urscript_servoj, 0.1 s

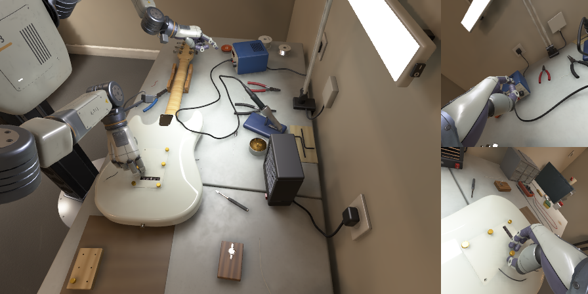R joints 91 17 -115 119 63 -102 157, 424 -83 81, 0 1 -100, 64 -77 0, 17, tips 14 31 124, 24 62 125, 6 63 125, -10 40 60, -22 41 55. L joints 42 99 -73 135 4 -63 106, 430 465 137, 32 20 -93, -79 -48 -37, 0, tips 33 -78 94, 29 -110 121, 5 -40 64, -10 -37 59, -22 -37 54. Torso joints 640. Base. Camera 791 -405 716, -19 58 -79, 95 31 0
servoj([1.5861, 0.2890, -1.9993, 2.0808, 1.1016, -1.7840, 2.7326]) # right
rq_move(210) # right
set_thumb([0.014, 0.031, 0.124]) # right
set_index([0.024, 0.062, 0.125]) # right
set_middle([0.006, 0.063, 0.125]) # right
set_ring([-0.010, 0.040, 0.060]) # right
set_little([-0.022, 0.041, 0.055]) # right
servoj([0.7273, 1.7195, -1.2824, 2.3558, 0.0778, -1.1060, 1.8541]) # left
rq_move(255) # left
set_thumb([0.033, -0.078, 0.094]) # left
set_index([0.029, -0.110, 0.121]) # left
set_middle([0.005, -0.040, 0.064]) # left
set_ring([-0.010, -0.037, 0.059]) # left
set_little([-0.022, -0.037, 0.054]) # left
set_torso([0.640])
set_base([0.000, 0.000, 0.0000])

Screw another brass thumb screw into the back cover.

servoj([1.6867, 0.3909, -2.1414, 2.2505, 0.8067, -1.5265, 2.3567]) # right
rq_move(209) # right
set_thumb([0.014, 0.030, 0.124]) # right
set_index([0.024, 0.063, 0.125]) # right
set_ring([-0.010, 0.041, 0.062]) # right
set_little([-0.021, 0.039, 0.058]) # right
servoj([0.7281, 1.7191, -1.2815, 2.3563, 0.0792, -1.1074, 1.8524]) # left
set_thumb([0.033, -0.078, 0.095]) # left
set_index([0.029, -0.111, 0.121]) # left
set_base([0.000, 0.000, -0.0002])
